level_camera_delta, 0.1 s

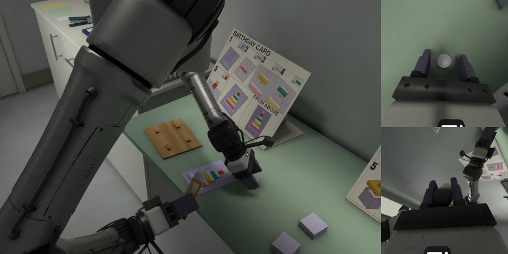R -2 631 525, 86 -8 51, -25 79 56, 28. L 195 785 755, 56 82 -14, -25 0 -97, 56. Base. Camera 825, 0 62 79, 100 0 0

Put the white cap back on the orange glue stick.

R500500500500500500472 L506514498500500500500 B500500500
